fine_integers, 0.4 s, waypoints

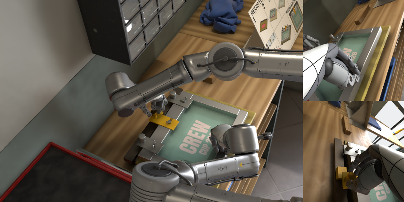R 728 -129 901, -1 0 -100, -57 -82 1, 18, tips 16 34 134, 26 68 135, 7 68 134, -11 47 60. L 435 -84 878, 1 -1 -100, -74 67 -1, 0, tips 18 -44 133, 24 -57 134, 6 -59 134, -11 -61 131. Base. Camera 222 631 1926, 38 -57 -73, -88 -45 -11
72799,-12868,90128,29964,-9283,-168,1761,1585,3397,13387,2614,6791,13490,692,6765,13428,-1065,4702,6014,43514,-8392,87781,-12784,28649,-153,0,1759,-4433,13327,2445,-5705,13400,641,-5887,13420,-1131,-6147,13130,0,0,0

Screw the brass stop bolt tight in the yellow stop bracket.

72953,-12961,90074,31389,278,-87,2091,1572,3168,13391,2619,6929,13495,684,6975,13454,-1064,4710,6017,43572,-8179,86700,-12852,28656,-10,228,1660,-4182,13419,2495,-5872,13507,654,-5981,13503,-1132,-6219,13132,8,3,3
